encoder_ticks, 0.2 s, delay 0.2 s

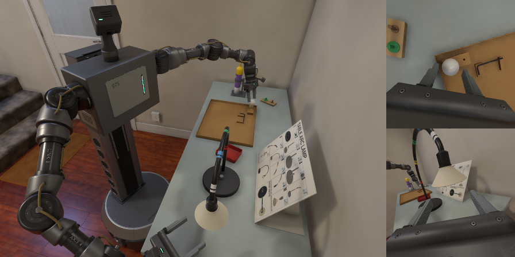R joints 59 46 -87 62 19 58 -105, 659 -257 175, 32 95 5, 95 -32 4, 90. L joints 86 79 -104 50 -63 19 57, 419 775 93, 26 -4 -97, -16 -99 0, 56. Torso joints 710. Base. Camera 858 -533 863, -46 64 -62, 81 59 0
2717,2567,1055,2752,2260,2704,854,90,3022,2941,870,2620,1336,2264,2702,56,710,0,0,2048

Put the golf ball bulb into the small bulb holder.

2717,2568,1055,2753,2260,2704,854,90,2962,2917,870,2596,1393,2291,2722,56,710,0,0,2048
